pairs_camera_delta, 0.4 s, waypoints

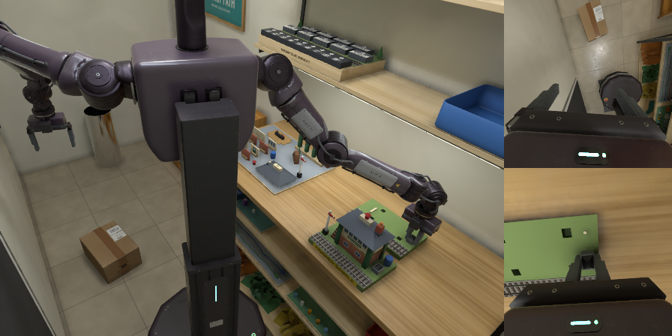R 569 250 1239, -4 80 59, 60 50 -63, 23. L -728 -85 1291, -5 81 59, 95 -14 28, 110. Base. Camera 941, 5 -80 -59

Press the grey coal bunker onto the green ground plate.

R: position x=-3 y=+10 z=+8 rotation rx=-0.4 ry=+0.2 rz=+0.2 grip=-23 | L: position x=-1 y=+1 z=+0 rotation rx=+0.1 ry=+0.0 rz=+0.0 | base forward=+0 left=+0 turn_left=+0.0
